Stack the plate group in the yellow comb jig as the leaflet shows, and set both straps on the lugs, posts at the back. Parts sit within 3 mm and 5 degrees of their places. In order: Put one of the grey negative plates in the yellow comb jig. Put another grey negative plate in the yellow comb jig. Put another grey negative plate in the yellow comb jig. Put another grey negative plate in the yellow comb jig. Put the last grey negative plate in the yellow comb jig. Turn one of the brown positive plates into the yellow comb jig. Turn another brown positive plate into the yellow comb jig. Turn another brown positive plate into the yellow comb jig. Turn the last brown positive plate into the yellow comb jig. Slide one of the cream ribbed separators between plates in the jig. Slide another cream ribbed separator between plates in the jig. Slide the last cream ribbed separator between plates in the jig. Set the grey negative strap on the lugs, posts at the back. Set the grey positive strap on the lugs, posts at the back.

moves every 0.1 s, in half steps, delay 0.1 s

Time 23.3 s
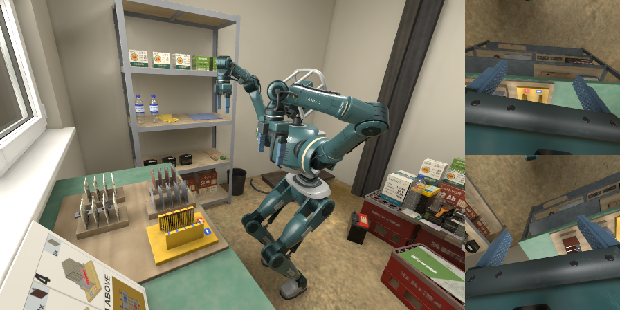C521 R491547513501600500536500407110e529515573 L536568418499600500536501407110e609531410

hold
R500498500 L500496500
R500490500e500488500 L500488500e500488500
R500478500e500476500 L500478500e500476500
R500466500e500464500 L500468500e500466500
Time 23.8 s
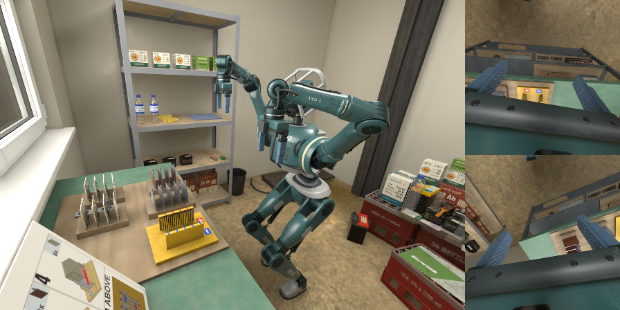C521 R491545513501600500536500407110e529513573 L536566418499600500536500407110e609528410

R500458500e500460500 L500458500e500460500
R500448500e498456496 L500448500e499454503
R500446500e498456496 L500448500e499454503
R500454500e499456498 L500454500e498456501
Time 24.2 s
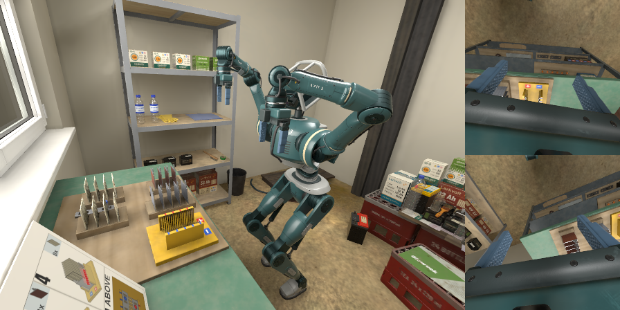C521 R491534513500600500536500407110e529504572 L536556418499600500536500407110e609519410

R500456500e500458500 L500454500e500456500
R500458500e500458500 L500458500e500458500
R500458500e500458500 L500458500e500458500
R500458500e500458500 L500458500e500458500
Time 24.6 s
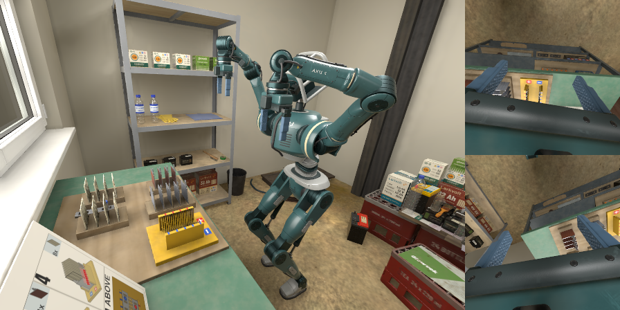C521 R491525513501600500536500407110e529495572 L536546418499600500536500407110e609510410

R500460500e500458500 L500460500e500458500
R500458500e500458500 L500460500e500458500
R500456500e500458500 L500458500e500458500
R500460500e500458500 L500458500e500458500
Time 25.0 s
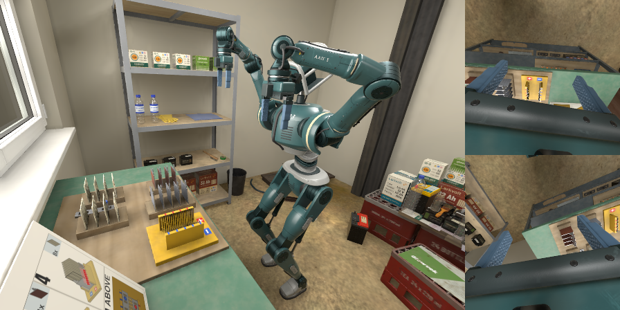C521 R491516513501600500536500407110e529486572 L536537418499600500536500407110e609501410

R500462500e501458502 L500460500e500460500
R500460500e501458502 L500460500e500460500
R500458500e500458500 L500458500e500458500
R500458500e500458500 L500460500e500458500
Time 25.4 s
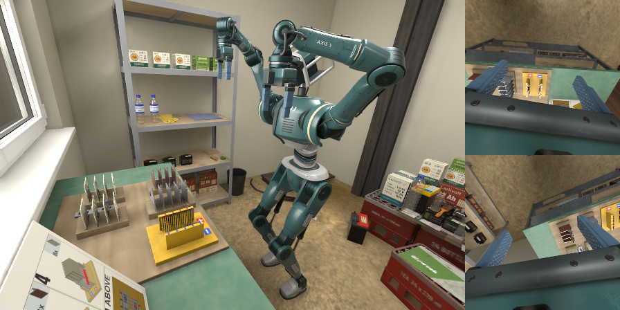C521 R491507513501600500536500407110e529477572 L536529418499600500536500407110e609492410

R500460500e500458500 L500460500e500458500
R500458500e500458500 L500458500e500458500
R500462500e501458502 L500460500e501460497
R500470500e500458504 L500470500e502462495
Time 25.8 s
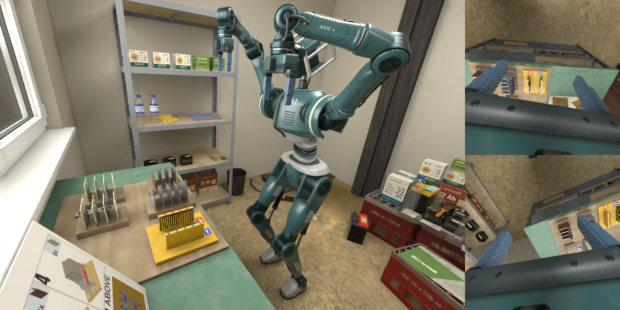C521 R491499513501600500536500407110e529468572 L536520418499600500536500407110e609483410

R500482500e500470504 L500482500e501474497
hold
hold
hold
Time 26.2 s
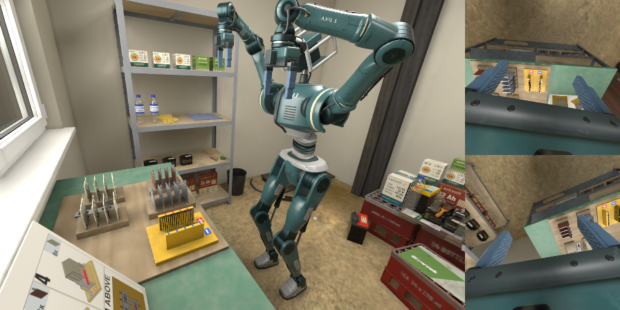C521 R491497513501600500536500407110e529464573 L536518418499600500536501407110e609480409

hold
hold
B501500501
B506503506
B514507515
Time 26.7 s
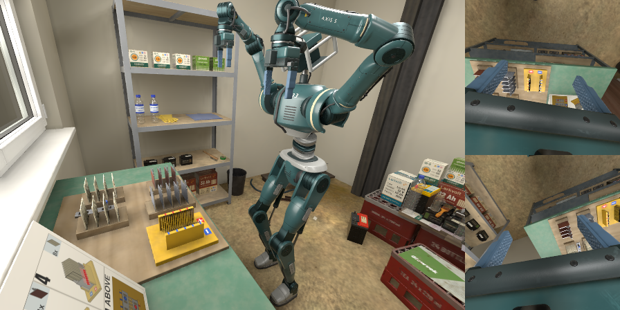C521 R490496512500600500536500407110e528464572 L536517417499600500537500407110e609480409

B525513526
B534518536
B543523544
B549526552
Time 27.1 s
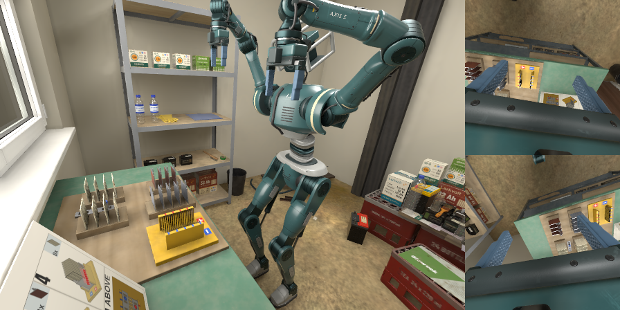C521 R482496490500600500545500411110e514464554 L537518400499600500546500411110e610480399

B554529558
B557532562
B560533563
B560534564
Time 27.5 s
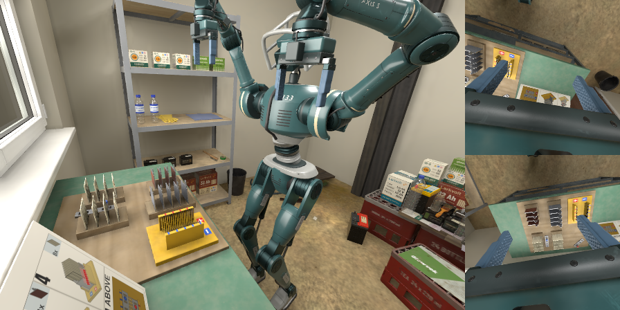C521 R473496449500600501560500420110e493464517 L543518370499600500561500421110e615480383

B559533563
B555531560
B551528555
B545524549
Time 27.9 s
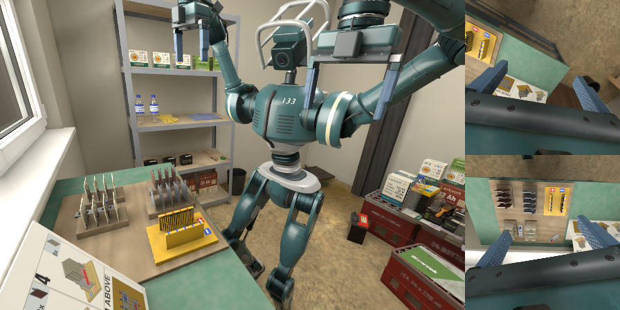C521 R471497407500600501574500432110e479464478 L554518341499600500574501433110e623480367

B538520541
B530515532
B521511521
B511505511
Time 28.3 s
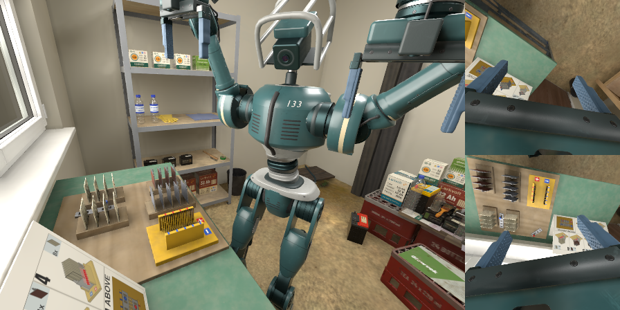C521 R473497383500600501580500440110e474464455 L562518326499600500580501440110e628480359

hold
hold
hold
hold
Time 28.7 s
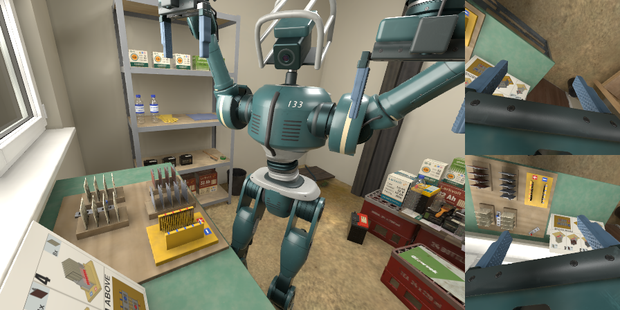C521 R473496383500600501580500440110e474464454 L563517327499600500581500441110e629480359

hold
hold
hold
R497524512500510500460e477506517
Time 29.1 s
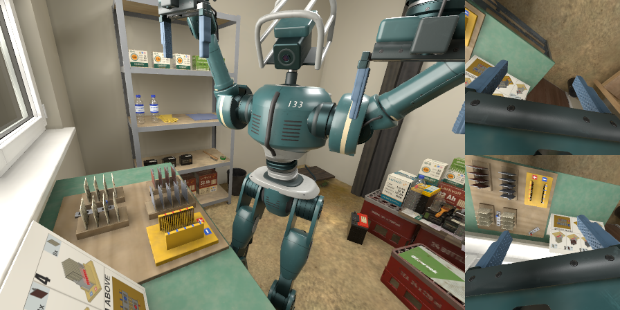C521 R473496383500600501580500440110e474464454 L563518326499600500581500441110e629480359

R493554525500522500460e454514534
R487584539500538500460e430526549
R482604549500554500460e417540554
R483616556500566500460e412554554
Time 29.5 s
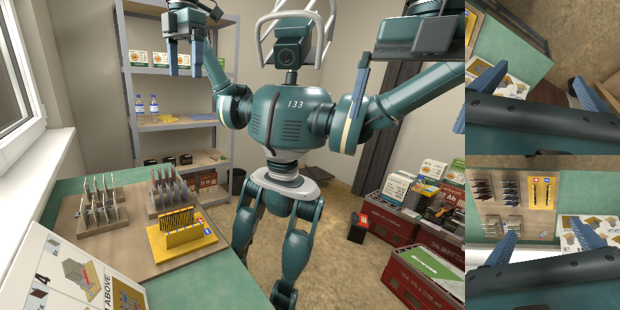C521 R471513390500600501562501421082e461469463 L563518326499600500581501441110e629480358

R483618556500572500460e416564548
R483618556500578500460e420570542
R483618556502584499460e427574539
R483620556502586499462e442570541
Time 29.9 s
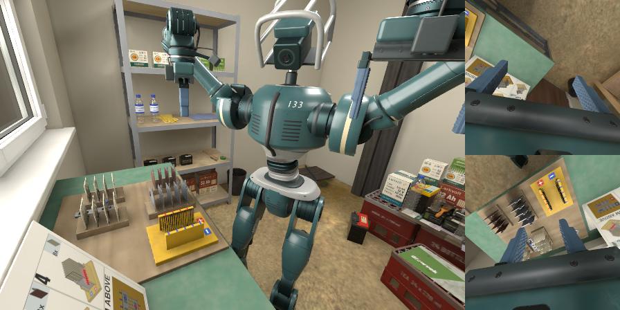C521 R468538402500600502510502401046e444484472 L563518326499600500581501441110e629480358

R483620556502586499500e453566543
R483618556501584497500e458572543
R483618556501582497500e458584543
R483620556502578499500e461594541
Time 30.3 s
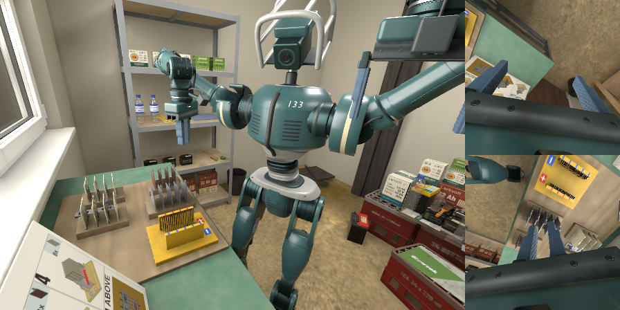C521 R464564414502600502452503413017e434500481 L563518326499600500581501441110e629480359

R484620553500572500500e467604545
R486614548500562500500e478598545
R488602542500550500500e490584542
R491578528500532500500e496558530
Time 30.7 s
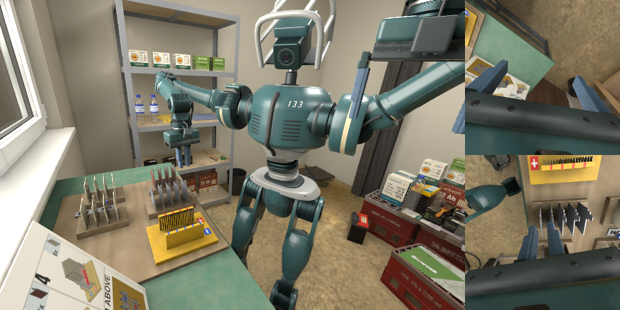C521 R461588424503600502418504443017e429520491 L563518326499600500581501441110e629480359

R494554516500516500500e498536516
R496528506500506500500
hold
R500500500
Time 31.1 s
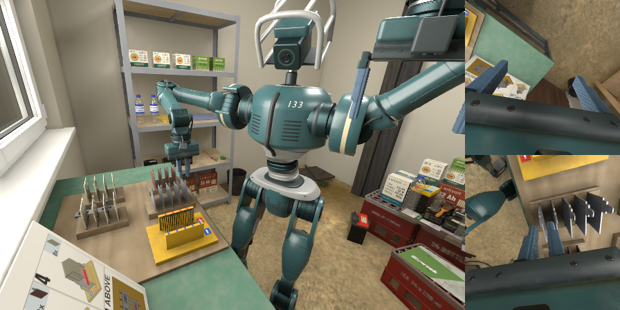C521 R460595427503600502414504449017e429525493 L563518326499600500581501441110e629480359

hold
R501502502
R503520503
R507540506502500499500
R507548506e494522492
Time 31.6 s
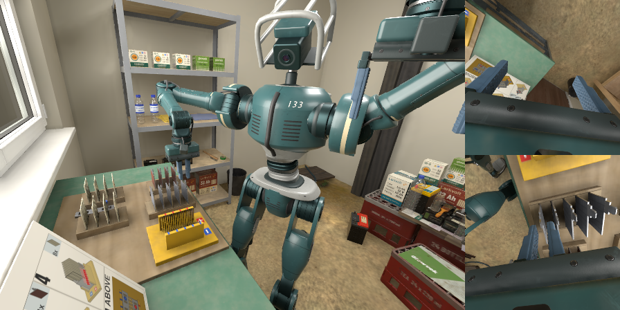C521 R461600427503600502414504449017e428526492 L563518326499600500581500441110e628480359

R503542503e496522491
R501524502e498514496
hold
hold
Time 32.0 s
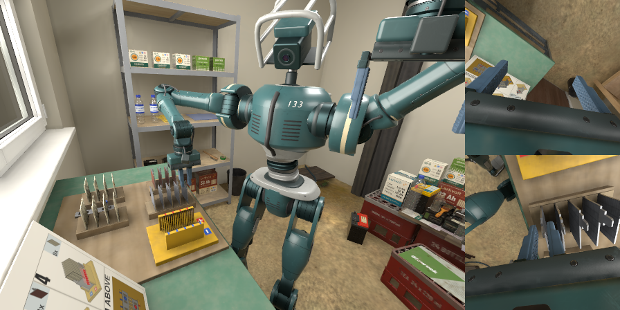C521 R462605428503600503414504449017e428529491 L563518326499600500581500441110e629480359

hold
R500500500500500500484
hold
hold
hold
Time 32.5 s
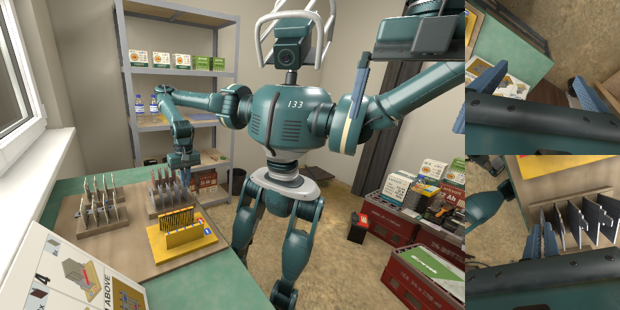C521 R462605428503600503414504449003e428529491 L563518326499600500581500441110e629480359

R500496500
R500474500
R499448498
R502428495
